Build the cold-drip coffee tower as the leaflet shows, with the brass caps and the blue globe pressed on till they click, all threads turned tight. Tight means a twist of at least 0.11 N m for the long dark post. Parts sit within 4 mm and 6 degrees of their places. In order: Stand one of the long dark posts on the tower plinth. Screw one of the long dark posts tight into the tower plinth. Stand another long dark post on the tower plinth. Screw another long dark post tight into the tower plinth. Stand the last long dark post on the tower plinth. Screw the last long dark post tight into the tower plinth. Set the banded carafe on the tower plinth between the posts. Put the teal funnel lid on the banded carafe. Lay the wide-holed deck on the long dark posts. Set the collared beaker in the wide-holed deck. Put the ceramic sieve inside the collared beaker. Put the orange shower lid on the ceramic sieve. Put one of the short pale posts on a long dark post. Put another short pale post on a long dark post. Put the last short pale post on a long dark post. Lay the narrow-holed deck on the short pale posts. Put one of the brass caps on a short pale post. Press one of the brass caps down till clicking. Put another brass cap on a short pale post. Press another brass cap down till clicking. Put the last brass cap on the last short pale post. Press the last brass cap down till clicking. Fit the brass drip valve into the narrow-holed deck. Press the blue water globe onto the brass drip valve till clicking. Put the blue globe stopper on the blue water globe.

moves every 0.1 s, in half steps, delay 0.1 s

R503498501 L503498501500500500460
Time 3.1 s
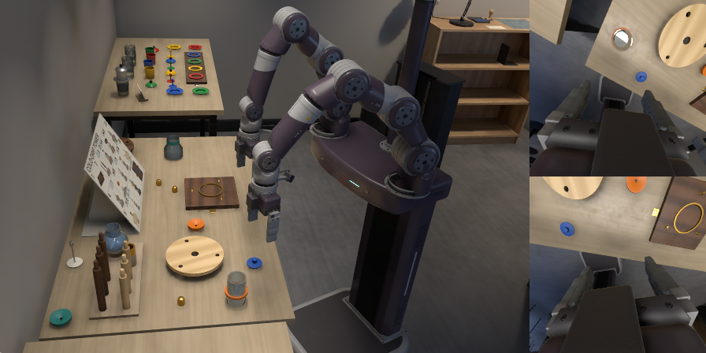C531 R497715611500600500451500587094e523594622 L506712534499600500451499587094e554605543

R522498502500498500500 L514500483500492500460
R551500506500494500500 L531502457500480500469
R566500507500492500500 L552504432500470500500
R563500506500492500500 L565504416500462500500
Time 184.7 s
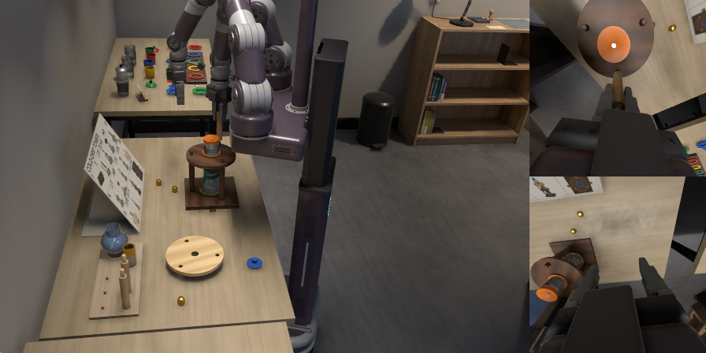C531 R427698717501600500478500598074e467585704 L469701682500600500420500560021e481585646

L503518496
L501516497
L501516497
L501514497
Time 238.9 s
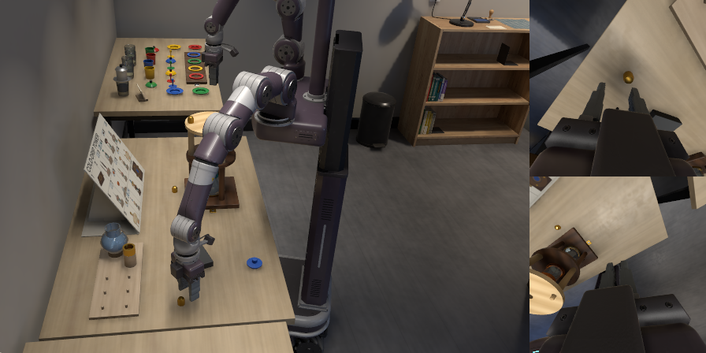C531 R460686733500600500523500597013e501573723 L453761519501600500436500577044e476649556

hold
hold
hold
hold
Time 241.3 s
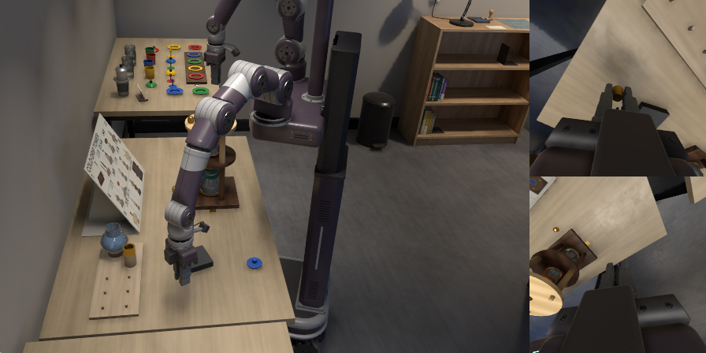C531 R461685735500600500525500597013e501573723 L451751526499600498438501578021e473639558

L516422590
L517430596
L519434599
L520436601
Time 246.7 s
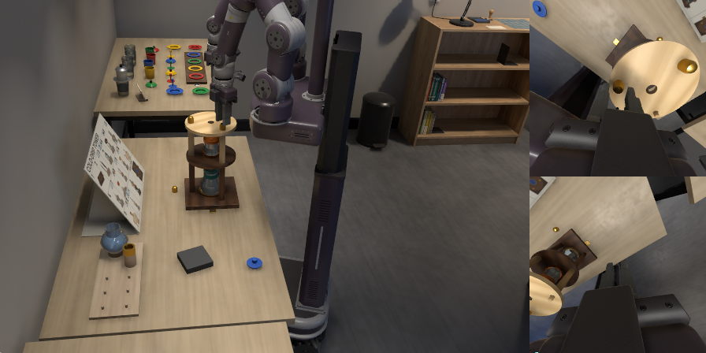C531 R461685735500600500525500597013e502573723 L473687651500600500438500578031e499568631

L500498500500500500482
hold
hold
hold
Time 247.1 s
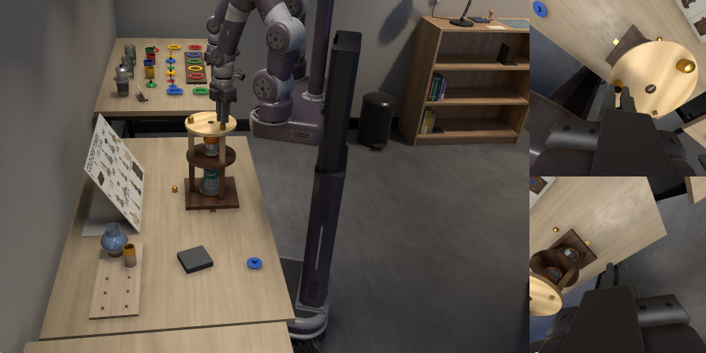C531 R461686735500600500525500597013e502573723 L472687651500600500438500578013e499568631

L502502499
L502508499
L502512499
L500514500
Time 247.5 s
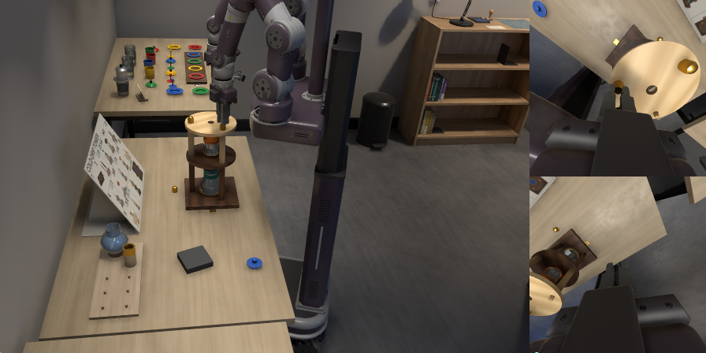C531 R461685735500600500525500597013e502573723 L473688651500600500438500578013e498569632

L502516499
L503522498
L503528498
L503528496
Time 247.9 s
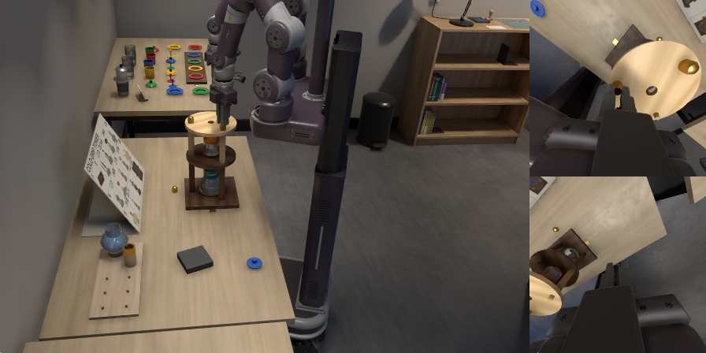C531 R462685735500600500525500597013e501573723 L473689652500600501438499578013e497569633

hold
hold
L501510497
L501492497499502498500
L493468499500512500500
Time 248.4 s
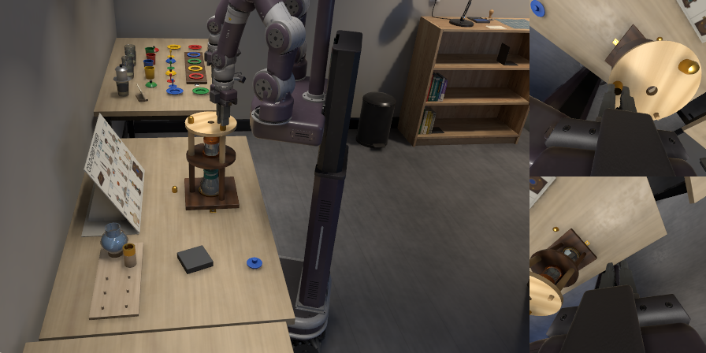C531 R462686735500600500525500597013e502573723 L473689651500600500438500578013e497569633

L482450505499526503500
L461458513498560505500
L437470519497594506500
L426482523498608508500
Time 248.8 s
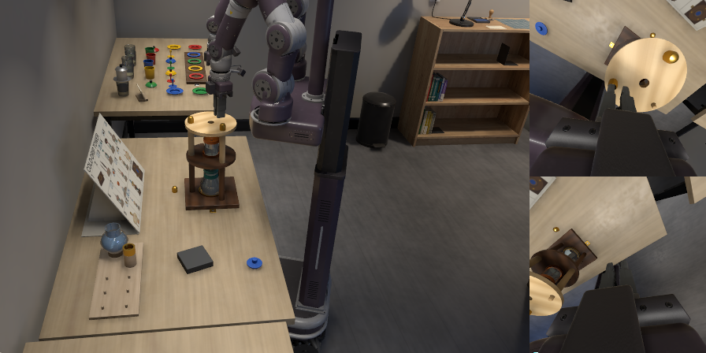C531 R461685735500600500525500597013e502573723 L469682652499600500451499587013e501567629

L422488525500612509500
L425496526502612508500
L428502527503612510500
L430512526508612510500
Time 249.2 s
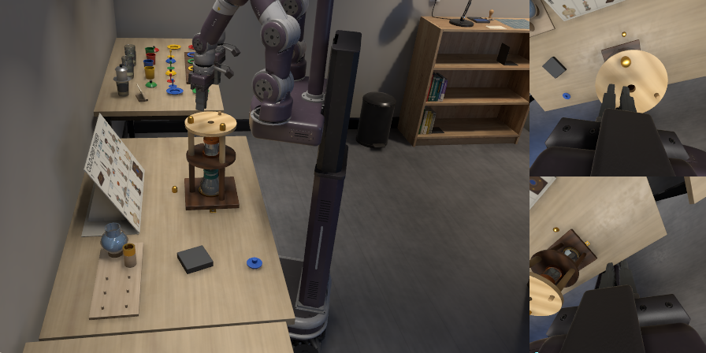C531 R461685735500600500525500597013e502573723 L453678657494600503529499596013e493568633

L433522524508612507500
L438532523510612506500
L444542522511612503500
L455554518511610503500
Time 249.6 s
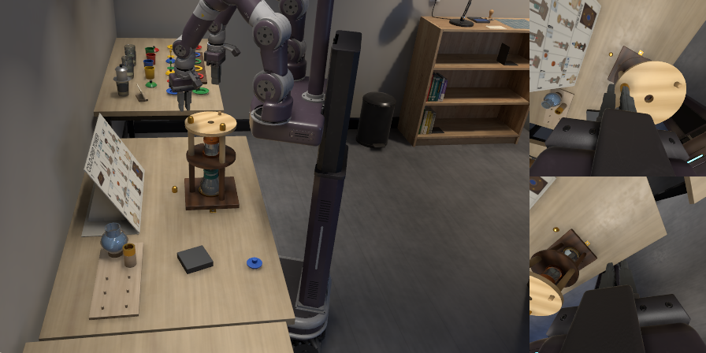C531 R461685735500600500525500597013e502573723 L438682663495599513591499542013e480574636

L467562514512612500500
L478568510511612499500
L489576504510604497500
L494592501507574496500
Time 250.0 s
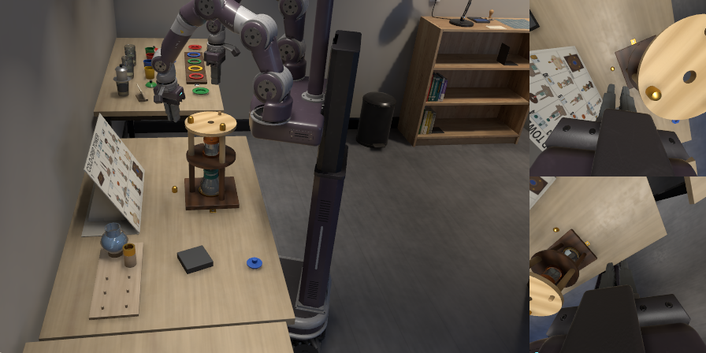C531 R461686735500600500525500597013e502573723 L428694667510598519591499459013e464587639

L498608501503540498500
L502616499503516501500
L503618498501502502531
Re500500500 L503618498e460590515
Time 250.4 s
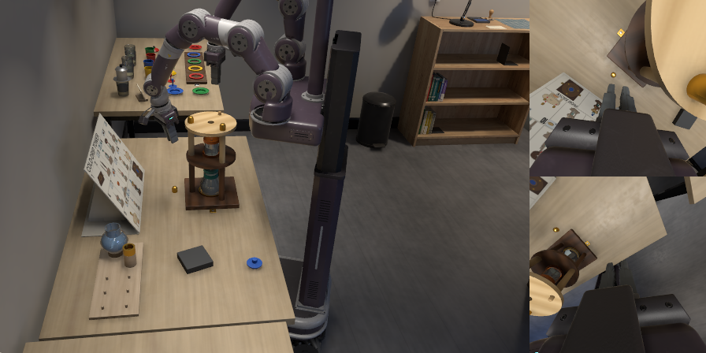C531 R461686735500600500525500597013e502573723 L427715668521596516562499422013e452606644

L503620498
L502618499
L502612499
L503588498
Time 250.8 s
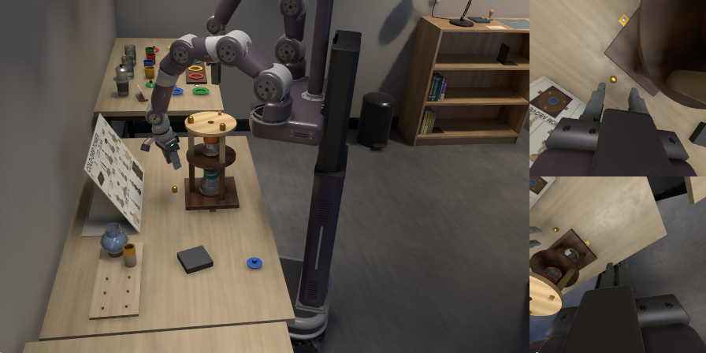C531 R461686735500600500525500597013e502573723 L427745668521596516562499421044e444628646

L503562498
L503532498
hold
hold
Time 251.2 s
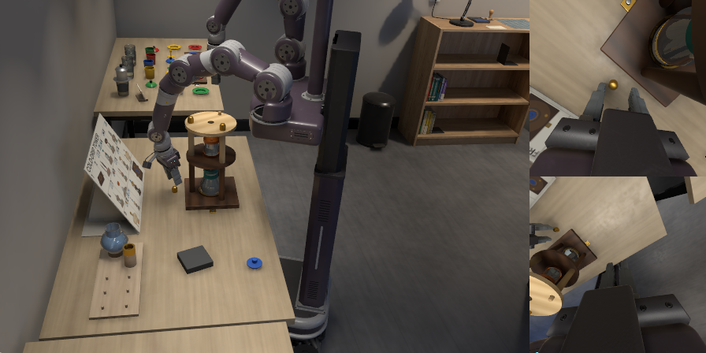C531 R461686735500600500525500597013e502573723 L427759667521596516562499422044e443641647

hold
L499518510
L498536517
L497542511
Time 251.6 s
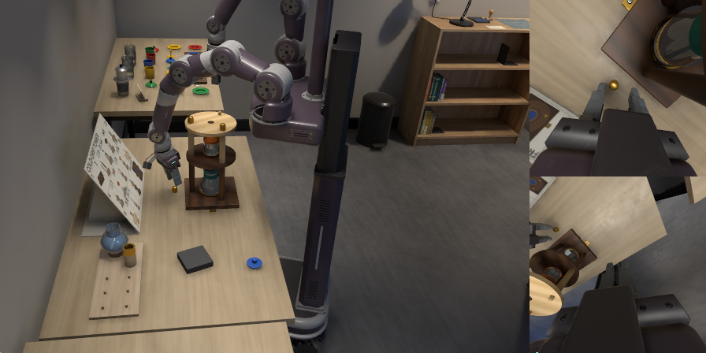C531 R461685735500600500525500597013e502573723 L427761668520597516562500422044e443643647

L499538503501500502500
L502530499
L502520499501500502468
L502510499
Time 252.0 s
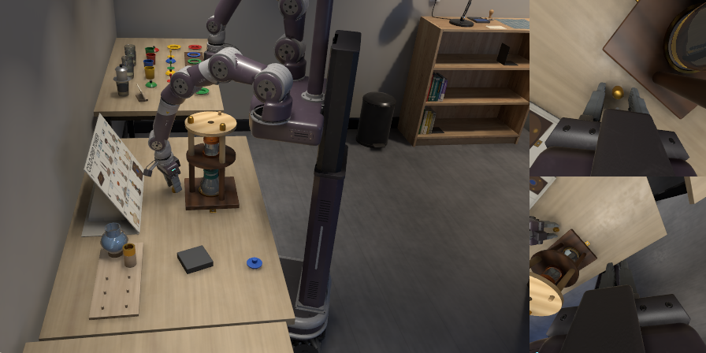C531 R461686735500600500525500597013e502573723 L426769670520597516562500422044e444652648

hold
hold
hold
hold
L502468499
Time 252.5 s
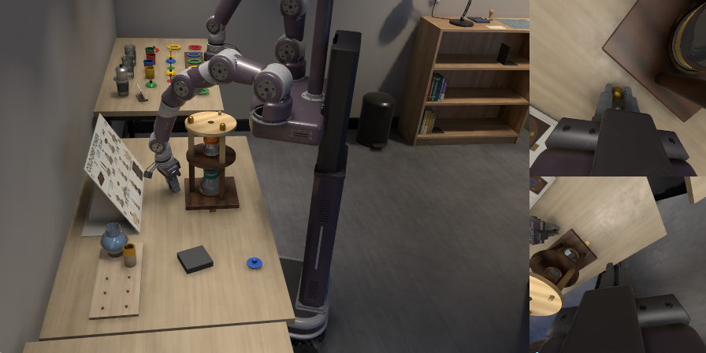C531 R461686735500600500525500597013e502573723 L426771670520597516562500422021e444653648

L502434499
L500408500
L503394501
L503386501
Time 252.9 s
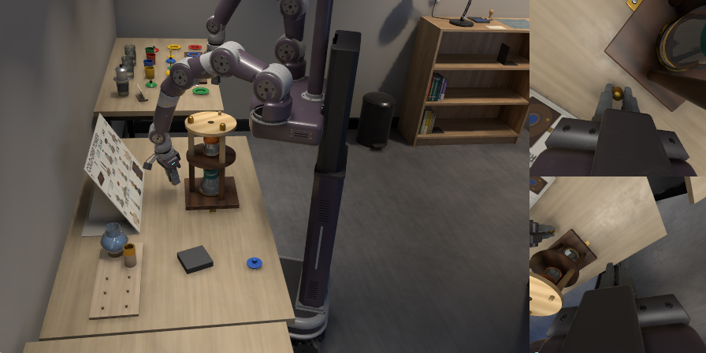C531 R461686735500600500525500597013e502573723 L426759670519597517562501422021e444641648

L502384499
L502386499
L502384499
L502384499
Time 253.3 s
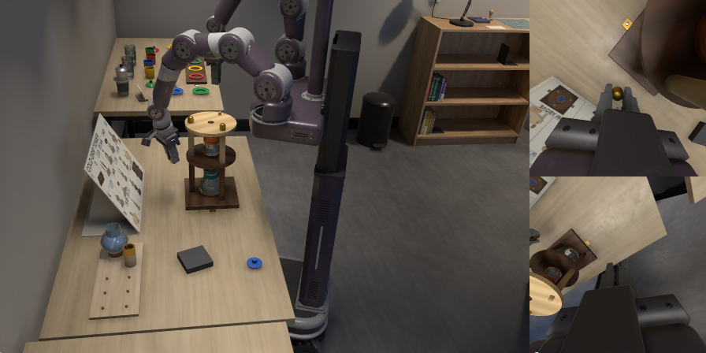C531 R461686735500600500525500597013e502573723 L426735670519597517563501422021e447618647

L502384499499502498500
L505384502499508498500
L513386502499514498500
L529394507499522498500
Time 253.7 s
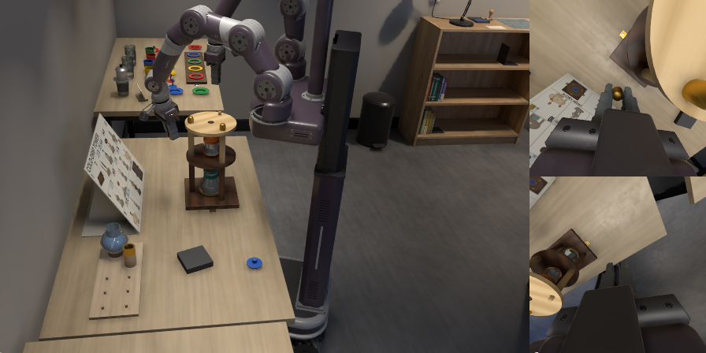C531 R461686735500600500525500597013e502573723 L427710670519597516560501420021e455599644

L551404513499528498500
L573422521499532498500
L593442526501532497500
L601456529501530497500
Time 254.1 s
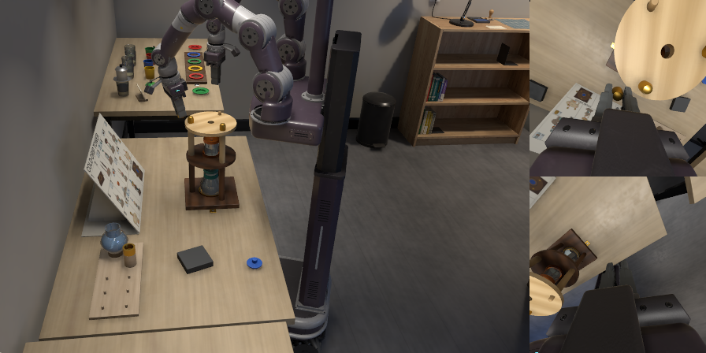C531 R461686735500600500525500597013e502573723 L437690673522597511544500410021e467585644

L603462529499530498500
L601468529499530498500
L594476525501526497500
L570498518501518497500
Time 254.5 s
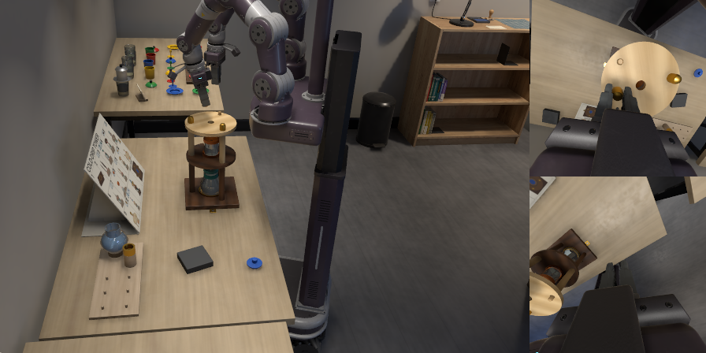C531 R461686735500600500525500597013e502573723 L458682679524597505523500403021e482576646

L543518511
L521516504502502499500
hold
hold
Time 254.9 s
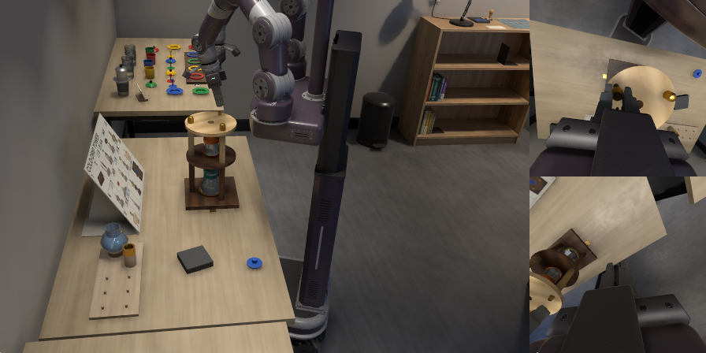C531 R461686735500600500525500597013e502573723 L469684682525597503515500401021e486576648

hold
L502516499
L502532499499500503500
L502530499
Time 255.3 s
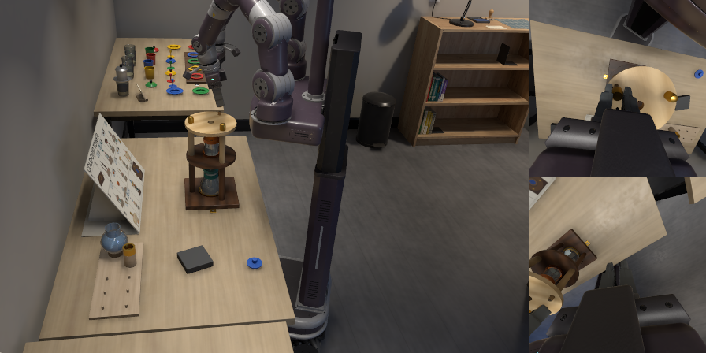C531 R461685735500600500525500597013e502573723 L469685682525597504515500401021e485577648

L501522497
L503518496
L503514498
L502508499
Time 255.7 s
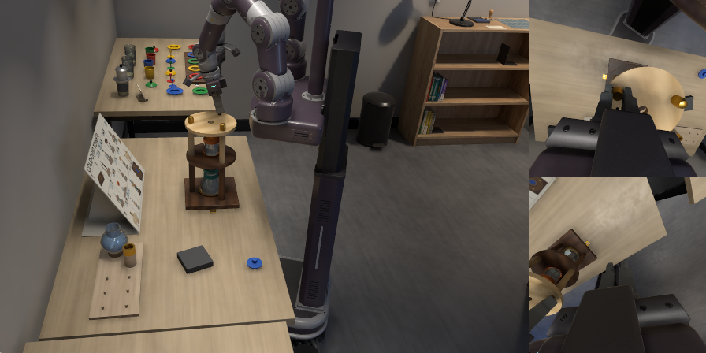C531 R461686735500600500525500597013e502573723 L469691682524597503515500401021e483579651

hold
hold
L503500498500500500510
hold
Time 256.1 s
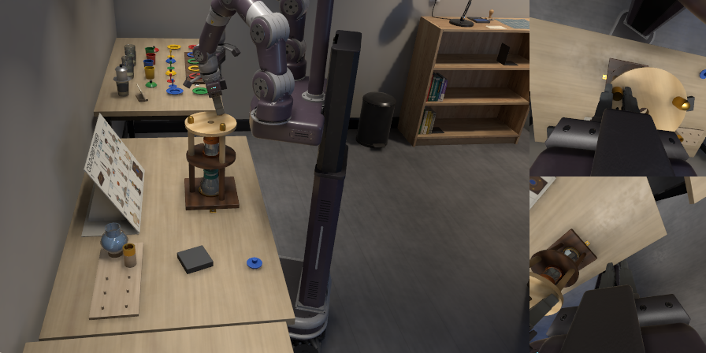C531 R461686735500600500525500597013e502573723 L469692682524597503515500401021e483580651

hold
hold
L501496497501500502500
L499484498499500507500
L499472498499500514500
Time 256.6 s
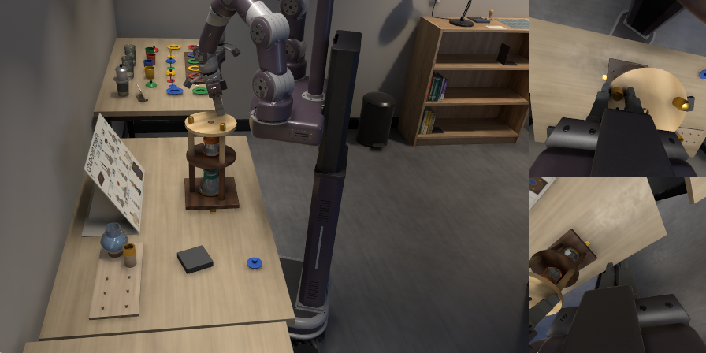C531 R461686735500600500525500597013e502573723 L469692682524597504515500401031e483580651

L499474498497500523500
L499482498496500530500
L500490500496500525500
L500494500498500517500
